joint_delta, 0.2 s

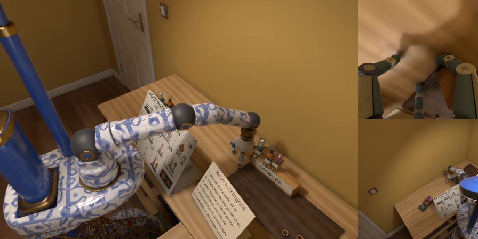R joints 4 77 11 43 -10 62 73, 693 8 18, -1 4 -100, 35 -93 -4, 86, tips 0 -51 146, 43 26 147, -44 28 147. Torso joints 571. Base. Camera 217 -645 978, 19 71 -68, 96 -29 -4

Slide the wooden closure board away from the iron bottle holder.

R501501500496498502495506t500500500i501501500m497511499
